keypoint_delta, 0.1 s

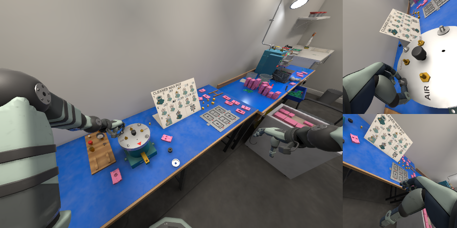R 395 427 275, 1 100 -1, -8 1 100, 81, tips 13 -10 103, 18 89 104, 3 90 105, -11 90 102. L -287 522 412, 2 100 2, -26 2 -97, 10, tips 15 -22 91, 15 -54 92, 5 -37 57, -9 -35 50. Base. Camera 1503, 0 67 74, 100 0 0

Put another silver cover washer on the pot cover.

R500500500 L500500500498500492502500508t499507500i499492500m500500504r500501503 B500500500
